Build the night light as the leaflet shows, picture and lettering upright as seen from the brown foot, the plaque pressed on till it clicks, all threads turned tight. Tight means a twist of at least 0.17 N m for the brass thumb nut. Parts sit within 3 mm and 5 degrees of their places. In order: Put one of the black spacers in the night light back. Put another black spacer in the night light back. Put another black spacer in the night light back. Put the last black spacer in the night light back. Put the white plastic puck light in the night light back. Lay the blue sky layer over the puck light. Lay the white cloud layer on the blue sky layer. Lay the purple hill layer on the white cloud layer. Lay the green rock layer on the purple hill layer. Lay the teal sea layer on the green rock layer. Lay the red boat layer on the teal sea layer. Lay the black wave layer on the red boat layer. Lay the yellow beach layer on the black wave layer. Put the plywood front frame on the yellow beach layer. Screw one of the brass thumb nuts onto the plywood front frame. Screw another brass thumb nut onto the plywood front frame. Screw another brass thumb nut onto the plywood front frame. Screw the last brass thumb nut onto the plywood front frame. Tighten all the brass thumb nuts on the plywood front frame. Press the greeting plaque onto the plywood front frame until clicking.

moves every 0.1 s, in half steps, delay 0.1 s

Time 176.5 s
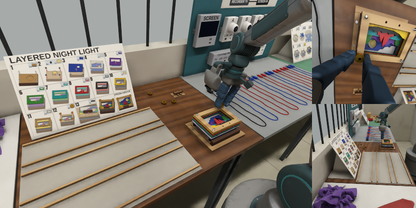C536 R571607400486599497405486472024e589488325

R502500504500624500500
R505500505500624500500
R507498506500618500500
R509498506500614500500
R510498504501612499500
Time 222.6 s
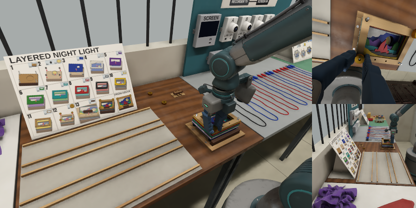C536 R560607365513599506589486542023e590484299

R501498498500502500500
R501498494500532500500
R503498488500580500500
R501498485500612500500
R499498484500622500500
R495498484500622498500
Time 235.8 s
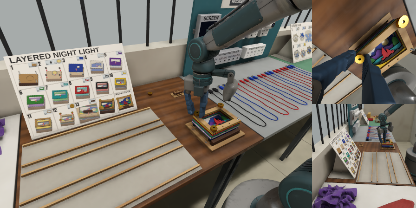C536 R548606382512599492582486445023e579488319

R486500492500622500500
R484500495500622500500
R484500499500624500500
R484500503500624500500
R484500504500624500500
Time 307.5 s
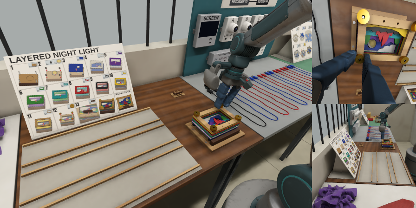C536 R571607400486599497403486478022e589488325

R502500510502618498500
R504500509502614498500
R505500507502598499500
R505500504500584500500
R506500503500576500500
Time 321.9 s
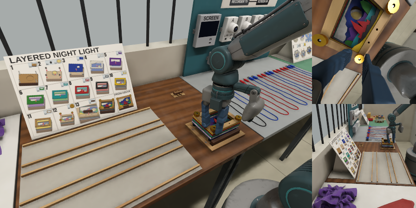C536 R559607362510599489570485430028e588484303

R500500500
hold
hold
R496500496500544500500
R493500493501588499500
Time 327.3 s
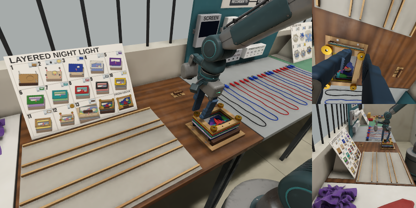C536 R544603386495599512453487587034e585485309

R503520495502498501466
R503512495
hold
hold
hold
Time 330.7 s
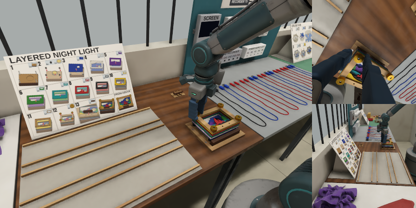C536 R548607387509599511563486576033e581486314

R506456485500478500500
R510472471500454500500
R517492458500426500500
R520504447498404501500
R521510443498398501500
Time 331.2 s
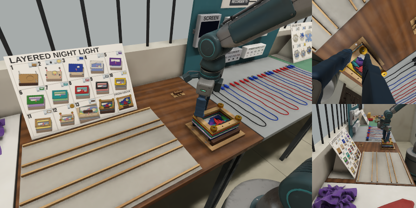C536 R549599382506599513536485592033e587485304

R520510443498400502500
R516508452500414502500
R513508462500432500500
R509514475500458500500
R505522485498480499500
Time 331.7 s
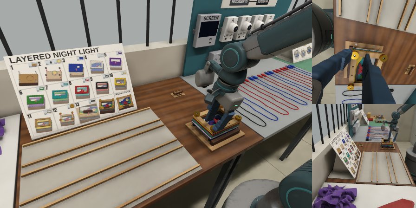C536 R554602369494599514457485589033e595484292

R505522491
R504520493500498500467
R503510495
hold
hold
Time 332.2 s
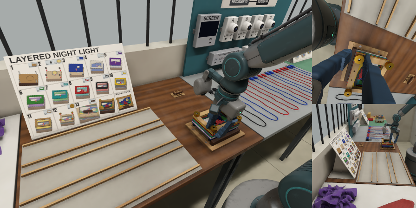C536 R555607367493599513449485585032e594484293

hold
hold
hold
hold
R504498500500544500500
R511498502500588500500
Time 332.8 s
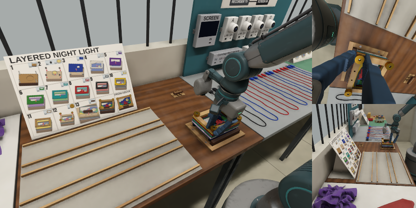C536 R555607367493599513451485586022e594484293

R513498501500596500500
R511498498500582498500
R510498497500574498500
R510498497502574498500
R509498496502574500500
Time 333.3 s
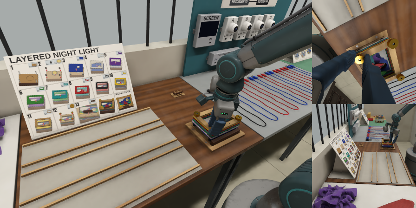C536 R557607367504599513527486595022e593484295

R509498495502570499500
R506498495500546500500
hold
hold
R500500497502502499510
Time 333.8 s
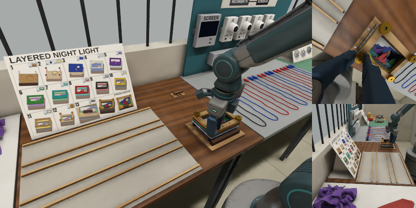C536 R559607367509599511561486578023e592484297

hold
R500500497500502500500
hold
R499498498
R500496500
R501494502
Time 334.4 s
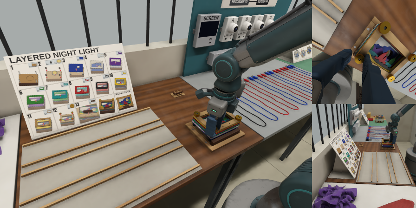C536 R559607367509599511562486577033e592484297

R503494500
hold
hold
hold
R502476499
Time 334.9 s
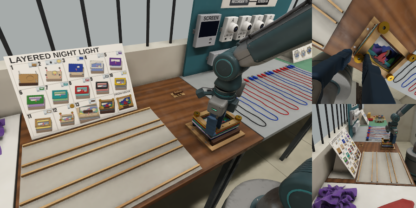C536 R559607367509599511562486577033e592484296

R507456502500496500500
R527458517500476500500
R549476533500452500500
R569494547498434501500
R581506551500426500500
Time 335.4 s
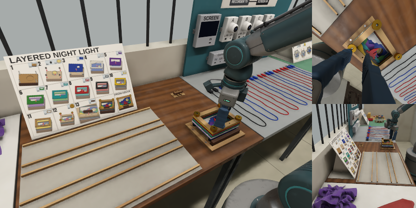C536 R566600372506599512542486589033e594484291

R580510550500426500500
R575510546502430500500
R556514535502448500500
R532522519502470500500
R513524505502488498500
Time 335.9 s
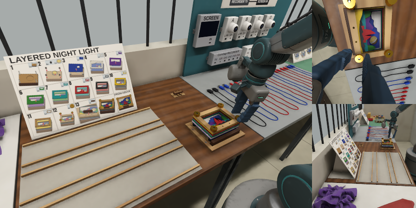C536 R584603384498599514487486598033e592484297

R505522495500496498467
R501514494
R501506496
hold
hold
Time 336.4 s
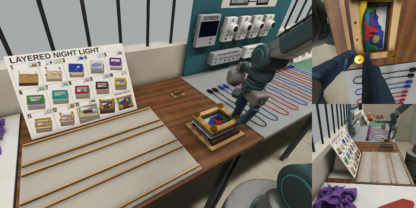C536 R585607384498599514484486598024e592484301

hold
R507502497500546500500
R511502496500588498500
R510502495500596498500
R509500495500584498500
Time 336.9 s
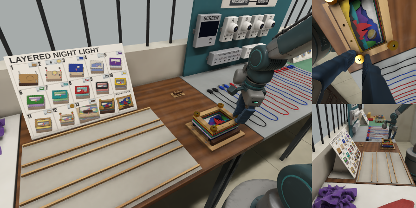C536 R586607384503599514522486597022e592484301

R508500493502578499500
R507500492502576499500
R506500491499576498500
R504500489499572498500
R502502491501548499500
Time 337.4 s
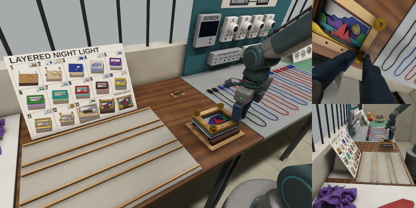C536 R588607383511599508578486561024e591484303

R500502493500522500500
hold
hold
R500502496500500500510
hold
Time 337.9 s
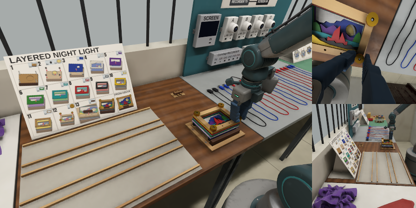C536 R589607382513599507586486549023e591484304

hold
R498500496
hold
R499498497
R501494498
hold
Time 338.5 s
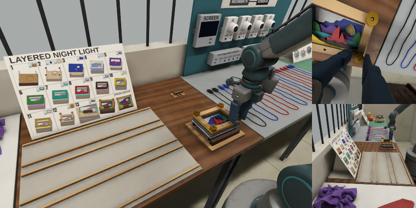C536 R589607382513599507586486549033e591484304

hold
hold
R500476500
R499456502500496500500
R490456513500476500500
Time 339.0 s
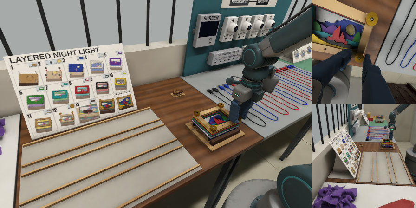C536 R589605382513599507586486549033e591484303

R481474528500450500500
R468492548500422500500
R460504558499404502500
R456510562498396501500
R458510559501398502500
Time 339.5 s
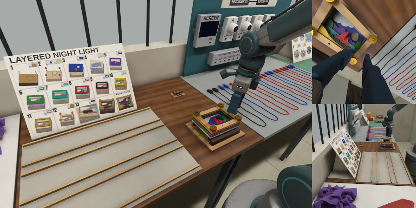C536 R583600392508599512550486585033e591485305

R465508550501410504500
R473508536500430502500
R482514524502456502500
R489520511502478502500
R498522500
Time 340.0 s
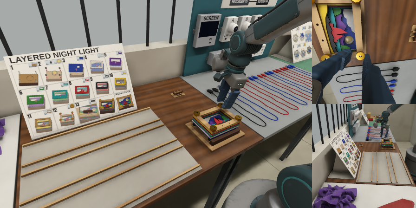C536 R574603404498599514482486597033e589486317

R501518496502498500467
R501510494
hold
hold
hold
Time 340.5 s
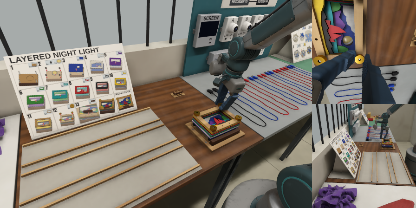C536 R574607404497599515478485596022e588487319

hold
R505500497498548500500
R511500496498592500500
R513502495500600500500
R511502493502586500500
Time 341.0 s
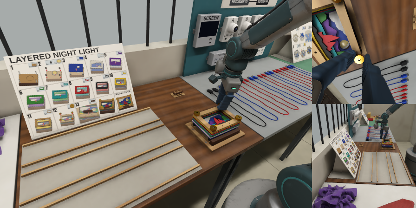C536 R575607404503599514517486598024e588487320

R508500492501578498500
R508500492499576498500
R507500492499576498500
R505500491502572499500
R503500491501546499500
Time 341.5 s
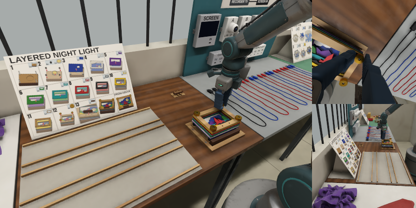C536 R577607403511599509575486565024e587488321

R500502493500520500500
hold
hold
R499500497498500499510
hold
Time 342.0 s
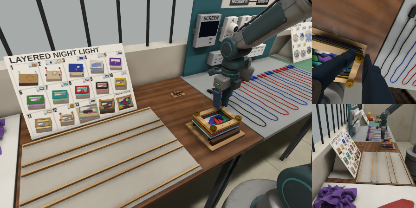C536 R578607402512599508583486554023e586488322

hold
hold
hold
R501498498
R503496499
hold
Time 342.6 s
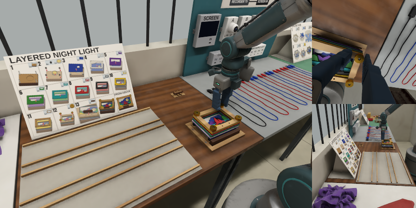C536 R578607402512599507583486554033e586488322

hold
hold
R499474497
R503456492500498500500
R517460466502480501500
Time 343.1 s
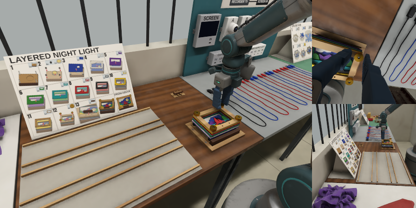C536 R578604403512599507583486554033e587488321

R533480438500460500500
R543498420500448500500
R543512418500448500500
R530522442500462500500
R514524469498480501500
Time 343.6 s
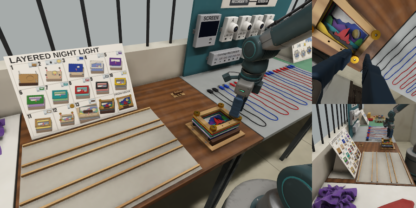C536 R587602386509599512558485580033e591484302

R504524488
R499520491499500498467
R498512494
hold
hold
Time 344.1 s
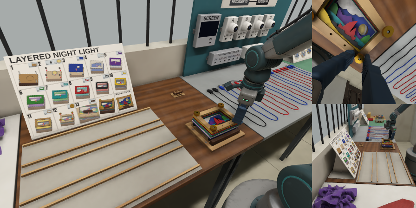C536 R588607383508599512553486583023e592484302

hold
hold
R502500496501528502500
R505500492500554500500
R504500492500568500500
R505500490500566500500
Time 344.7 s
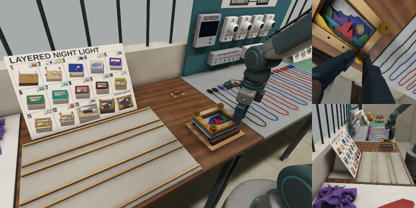C536 R588607383510599510567486573023e591484302

R502500491500544500500
hold
hold
R499500497
R499500497500502500510
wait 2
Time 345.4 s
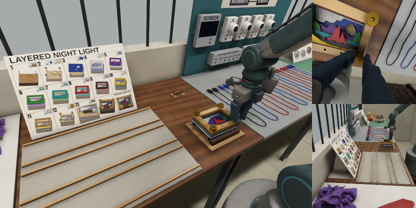C536 R589607382512599507586486549023e591484304

hold
hold
hold
hold
R501498498
R503494499
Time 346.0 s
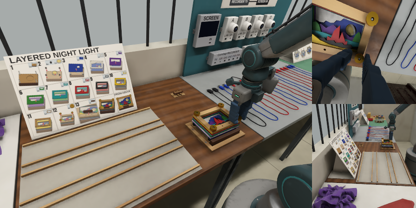C536 R589607382512599507586486549033e591484304

hold
hold
hold
R501476498
R498454503500498500490
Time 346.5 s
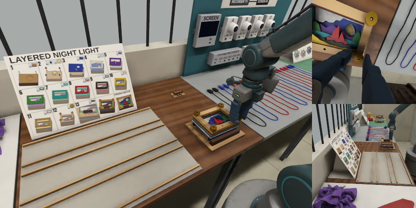C536 R589607382512599507586486549033e591484304

R485450523501484498500
R467466550501468498500
R447488580501452498500
R438504598501440498500
R433512606501436499500
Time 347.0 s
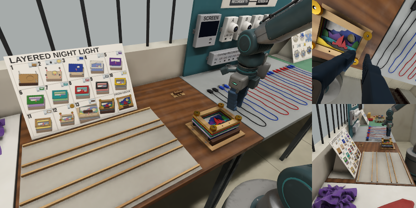C536 R583598392512599510574485566023e590485307

R430512605503434500500
R430510605504434502500
R431510605505434502500
R432512606505434502500
R432512606505434503500
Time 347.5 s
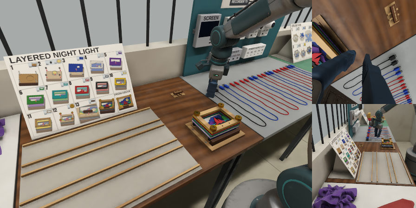C536 R566601418506599515530483594023e583491330

R431510606504434503500
R431510603504436504500
R435510595506440503500
R446514582505448503500
R464530553503466503500
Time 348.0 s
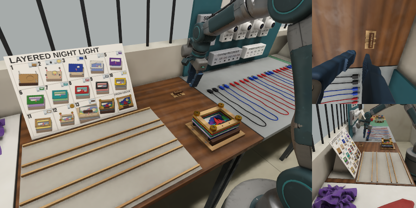C536 R547605448495598518468481593023e575503352

R485544524503484503500
R496532507
R502512501
hold
R502500496500500500500
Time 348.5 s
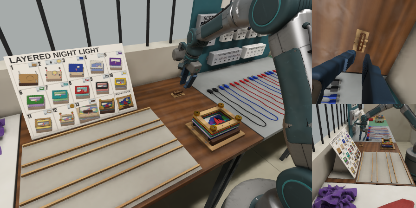C536 R542613456490598518453479586023e573510360

hold
R501498498
hold
hold
R497516496500498500500
R496534495500496500500
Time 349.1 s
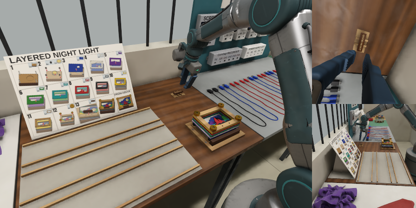C536 R542613455490598518453479586023e573510360

R496538495
R499528497
R501520498502500501500
R502518497
R502512497
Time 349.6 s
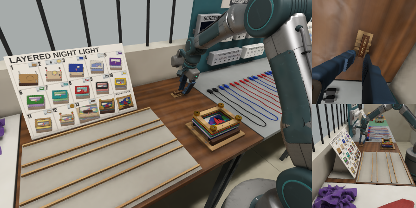C536 R541622455490598518452479585023e572512363

hold
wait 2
R501496498500500500487
hold
hold
R501498498500500500493
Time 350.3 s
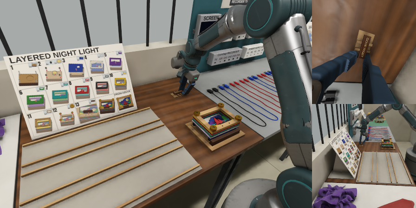C536 R541623455490598518452479585015e572513363

hold
hold
R501474498
R502450497
R504430489
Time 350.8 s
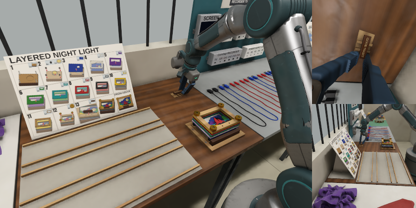C536 R541622455490598518452479585015e572512363

R513428473
R528440442
R541456413
R549466394
R552470389498502499500
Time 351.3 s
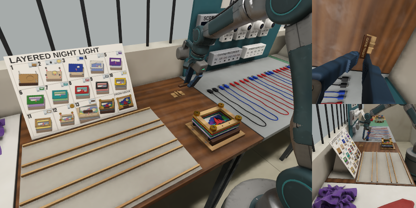C536 R546607444490598519452478585015e577501349

R555474387
R555474386
R553474388
R553474388
R553474388
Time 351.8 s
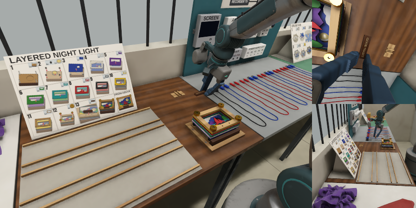C536 R560600415490598520453478585015e586488322

R553474388498502499500
R551474389
R547478398
R536494426
R522514455
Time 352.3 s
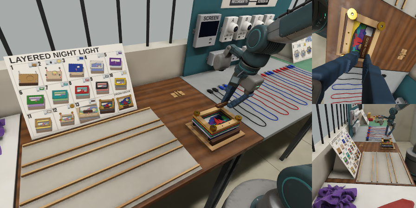C536 R573593386490597520454478586015e593484292

R511538481
R504552493498500499500
R501540498
R499516497
hold
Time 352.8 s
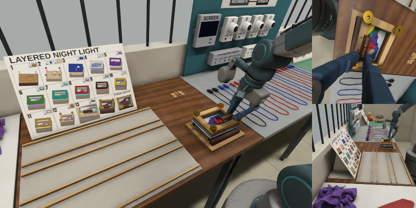C536 R576602380490598518453479586015e593484292

hold
R500498500
hold
hold
hold
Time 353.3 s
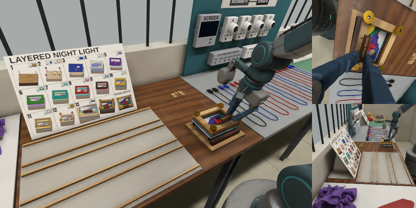C536 R576603380490598518453479586015e593484292

R504508493502502501500
R507520490504502502500
R507520490504502502500
R504516493
R500512496502500501500
